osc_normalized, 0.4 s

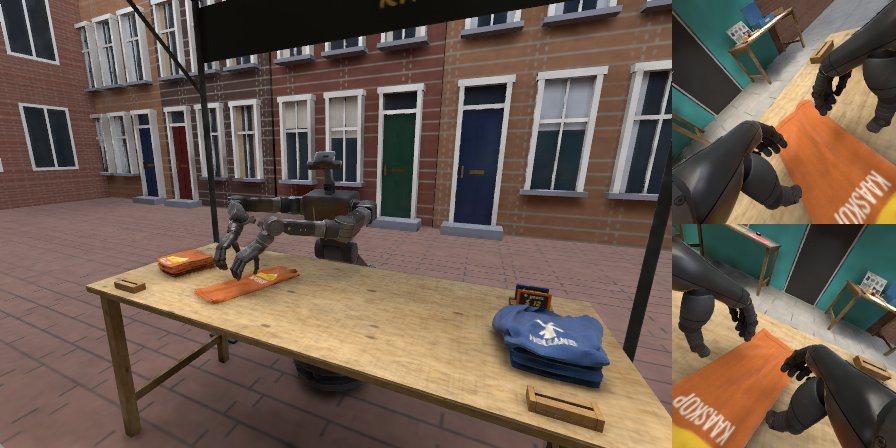R 634 -183 85, 5 24 -97, 99 -10 3, 60, tips 15 9 124, 21 84 125, 4 84 125, -13 85 122, -27 83 111. L 680 -67 82, -7 -15 -99, -85 53 -2, 58, tips 15 -11 125, 21 -85 126, 4 -84 125, -13 -85 121, -28 -87 109. Base. Camera 1568 746 545, -88 -41 -22, -42 91 0

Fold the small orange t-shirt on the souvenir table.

[0.012, 0.006, -0.075, 0.009, -0.011, -0.039, -0.25, 0.000, 0.000, 0.000, 0.000, 0.000, 0.000, 0.000, 0.000, 0.000, 0.000, 0.000, 0.000, 0.000, 0.000, 0.000, 0.012, -0.007, -0.067, -0.036, 0.002, 0.016, -0.26, 0.000, 0.000, 0.000, 0.000, 0.000, 0.000, 0.000, 0.000, 0.000, 0.000, 0.000, 0.000, 0.000, 0.000, 0.000, 0.000, 0.000, 0.000]
